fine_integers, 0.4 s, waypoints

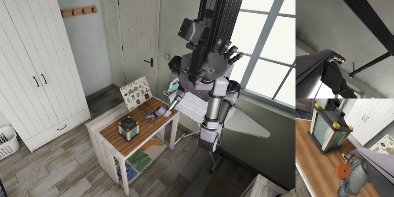R 169 -373 100, 0 0 -100, 52 -85 0, 25, tips 15 19 109, 23 74 110, 5 44 64, -12 42 56, -27 39 52. L 512 331 1127, 86 44 25, 36 -18 -92, 96, tips 15 12 123, 26 -105 124, 5 -106 125, -16 -106 122, -40 -102 103. Base. Camera 897 563 1322, -47 -64 -61, -80 60 0
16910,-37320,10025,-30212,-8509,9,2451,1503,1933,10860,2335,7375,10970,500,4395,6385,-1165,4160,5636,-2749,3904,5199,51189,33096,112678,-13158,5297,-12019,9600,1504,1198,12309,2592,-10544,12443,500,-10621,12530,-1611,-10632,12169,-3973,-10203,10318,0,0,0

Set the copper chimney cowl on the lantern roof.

20943,-38626,16708,-29038,-11855,17,948,1624,2790,10659,2337,6585,10728,500,4475,6260,-1162,4238,5589,-2743,3982,5140,51202,33093,112675,-13164,5289,-12017,9600,1500,1195,12309,2592,-10541,12444,500,-10617,12531,-1612,-10632,12169,-3972,-10201,10319,-4,-1,0
